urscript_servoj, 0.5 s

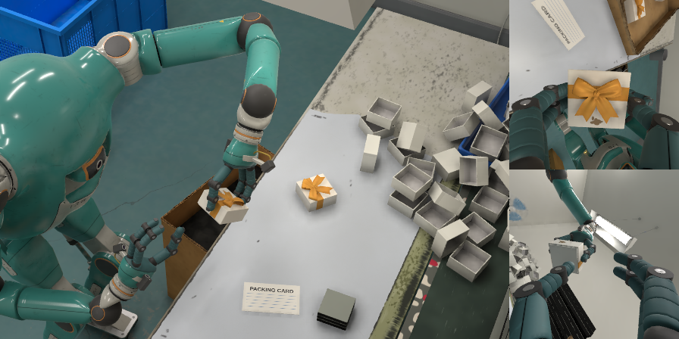R joints 18 10 -6 117 144 -51 -113, 403 -69 911, 33 63 70, -33 -62 71, 57, tips 0 -38 146, 12 36 147, -12 36 147. L joints 114 69 -64 108 -65 67 -41, 487 40 939, -2 -55 -83, -28 -80 54, 71, tips 0 49 145, 12 -39 146, -12 -39 146. Torso joints 344. Camera 968 -868 2157, -28 62 -73, 89 45 4
servoj([0.3228, 0.1765, -0.1036, 2.0335, 2.5171, -0.8883, -1.9686]) # right
rq_move(140) # right
set_thumb([0.000, -0.038, 0.146]) # right
set_index([0.012, 0.036, 0.147]) # right
set_middle([-0.012, 0.036, 0.147]) # right
servoj([1.9883, 1.1964, -1.1225, 1.8906, -1.1337, 1.1780, -0.7203]) # left
rq_move(111) # left
set_thumb([0.000, 0.049, 0.145]) # left
set_index([0.012, -0.039, 0.146]) # left
set_middle([-0.012, -0.039, 0.146]) # left
set_torso([0.344])

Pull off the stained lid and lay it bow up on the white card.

servoj([0.3238, 0.1762, -0.1035, 2.0334, 2.5179, -0.8886, -1.9702]) # right
servoj([1.9345, 1.1371, -1.0467, 1.9865, -1.0309, 1.0379, -0.7340]) # left
rq_move(141) # left
set_thumb([0.000, 0.037, 0.145]) # left
set_index([0.012, -0.029, 0.145]) # left
set_middle([-0.012, -0.029, 0.145]) # left
